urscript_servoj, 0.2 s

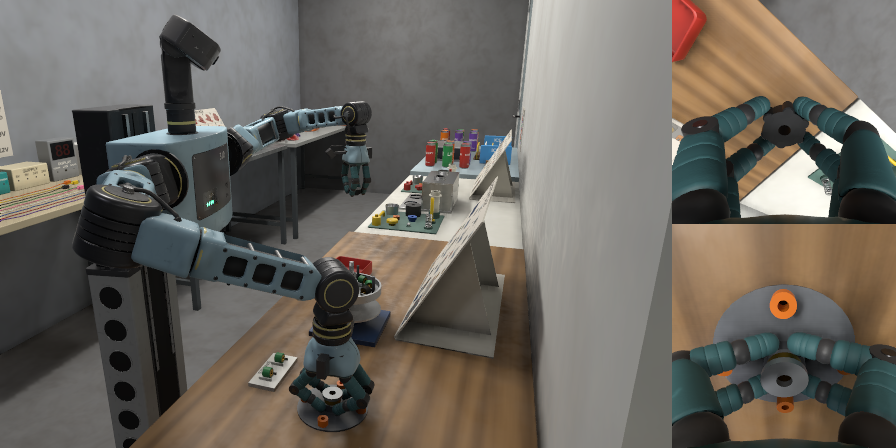R joints 103 70 -123 98 -88 69 -144, 455 -381 -5, 0 0 -100, 99 -16 0, 5, tips 19 -11 108, 19 10 108, -19 14 108, -19 -13 108. L joints 138 81 -125 114 -78 98 151, 397 367 183, 0 0 -100, -49 87 0, 18, tips 19 15 129, 19 -19 130, -19 -14 129, -19 20 130. Torso joints 644. Base. Camera 570 -1043 517, -15 94 -30, 99 16 0
servoj([1.8003, 1.2137, -2.1524, 1.7154, -1.5445, 1.1958, -2.5077]) # right
rq_move(243) # right
set_thumb([0.019, -0.011, 0.108]) # right
set_index([0.019, 0.010, 0.108]) # right
set_middle([-0.019, 0.014, 0.108]) # right
set_ring([-0.019, -0.013, 0.108]) # right
servoj([2.4154, 1.4084, -2.1887, 1.9917, -1.3660, 1.7186, 2.6377]) # left
rq_move(213) # left
set_thumb([0.019, 0.015, 0.129]) # left
set_index([0.019, -0.019, 0.130]) # left
set_middle([-0.019, -0.014, 0.129]) # left
set_ring([-0.019, 0.020, 0.130]) # left
set_torso([0.644])
set_base([0.000, 0.000, 0.0000])

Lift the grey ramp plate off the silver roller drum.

servoj([1.8069, 1.2191, -2.1493, 1.7203, -1.5430, 1.2041, -2.5083]) # right
rq_move(201) # right
set_thumb([0.019, -0.020, 0.109]) # right
set_index([0.019, 0.021, 0.109]) # right
set_middle([-0.019, 0.021, 0.109]) # right
set_ring([-0.019, -0.020, 0.109]) # right
rq_move(247) # left
set_thumb([0.019, 0.014, 0.129]) # left
set_index([0.020, -0.012, 0.128]) # left
set_middle([-0.018, -0.013, 0.128]) # left
set_ring([-0.018, 0.012, 0.128]) # left
set_base([0.000, 0.000, 0.0002])
